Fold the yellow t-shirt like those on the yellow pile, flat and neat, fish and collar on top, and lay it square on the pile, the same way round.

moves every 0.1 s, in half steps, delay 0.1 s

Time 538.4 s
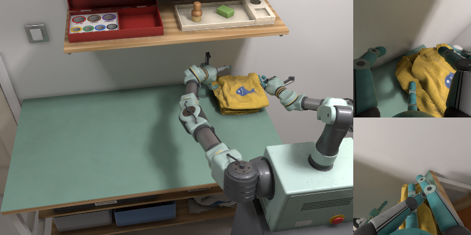C545 R608782609465514593489598481030t500534630i513512656m485508656e674748507 L548772603553548570576437485118t500568647i559466646m444469647e515741490

Lm497496499
Lm497496499
L501498494m497496499
hold
Lm496496500
R497496496 L503498493
R495496497 Lm496495499
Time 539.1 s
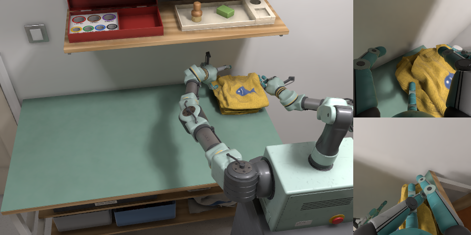C545 R608782609465514593489598481030t500534630i513512656m485508656e674748507 L548772603553547571576437485119t500568647i559466646m442467647e515741490

R493496497 L505498495
R491496497 L505500495
R491496496 L507498495m495495499
R489496496 L507500495m495496499
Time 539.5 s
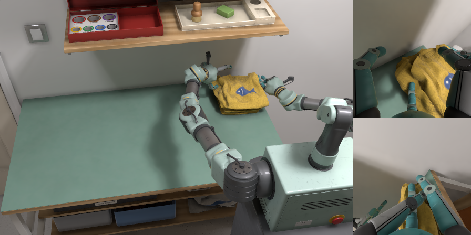C545 R607782609465514593489598481030t500534630i513512656m485508656e674748507 L549772603553547571576437485119t500568647i559466646m442466647e515741490

R489498496 L507500495
R489498496 L509500494
R489498496 L509500496m494497499
R491496496 L511502496m494498499
